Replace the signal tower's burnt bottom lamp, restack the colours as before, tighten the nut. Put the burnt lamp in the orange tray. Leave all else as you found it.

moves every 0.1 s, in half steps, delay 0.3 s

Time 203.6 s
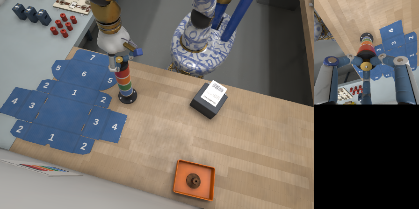C566 R473615338501600500405501470021t500481632i516508632m484509632e532562394

R500498503500616500500
R500498503499616501500
R500498503499616501500
R500498503499616501500
R500498500499616501500
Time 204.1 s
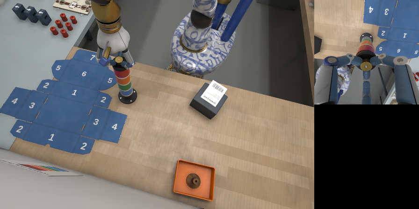C566 R473615338501600499427501569021t500481632i516508632m485509632e534562392

R500498500499618501500
R500500500499610501500
R499500501500568500500
R499498501500526500500
hold
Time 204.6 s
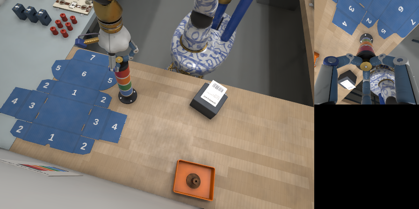C566 R473615338499600499525501597021t500480632i515508632m484509632e537562389

Rt500505498i493498496m507493495
Rt500504498i494498497m506495496
R499498501500498500500t500501499i498499499m502498499
R500498500500494500500t500499500i501500500m500501500
R500498500500480500500t500499500m500501500
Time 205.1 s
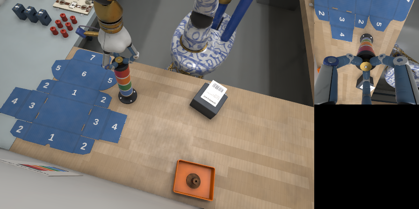C566 R473615338499600499554501584021t500480632i515508632m484509632e538562388

R500498500500462500500t500498500i502501500m499501500
R500500500500430500500t500498499i502501499m499502499
R499500501501400499500t500496499i504502499m497502499
R499500501501386499500t500498500
R500500500500382500500i503502501m498502501
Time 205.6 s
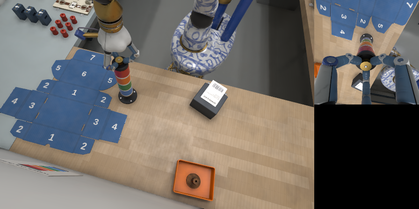C566 R473615338499600499541501591024t500479632i517509632m482509632e538562389

R500498500500382500500
R500498500501382499500t500499501m499501501
R500500500501382499500
R500500500500382500500i501501500
R500500500500382500500
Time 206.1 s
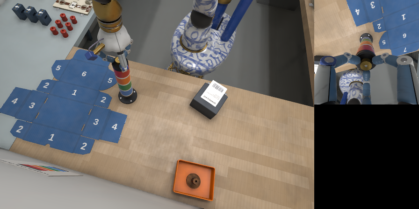C566 R473615339500600498445501584032t500476632i521511632m479512632e535561392

R499500499501382499500
R499500499501382499500
R500500500501382499500
R501500501501382501500
R500500500501382501500
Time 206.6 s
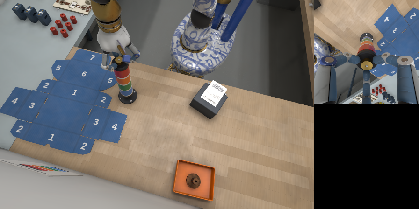C566 R473615338501600499400501491034t500475633i522512632m479512632e532562394

R500500500501382499500
R499500499503382497500
R501500499501382499500
R501500499500382500500
R500500500501382501500
